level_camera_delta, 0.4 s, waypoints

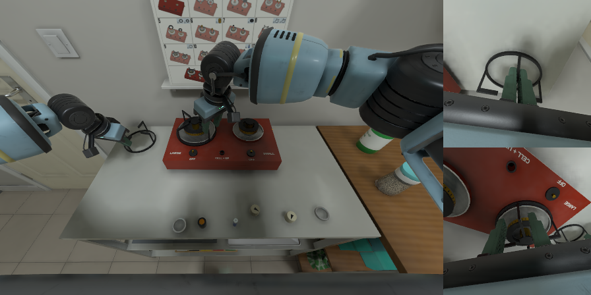R -35 332 372, -17 97 17, -72 0 -70, 37. L -363 428 385, 6 94 34, -98 0 19, 5. Base. Head 0 50. Camera 483, 0 76 64, 100 0 0

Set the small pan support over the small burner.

R569519455496503496515 L500496500500500500495 B500500500 E500499
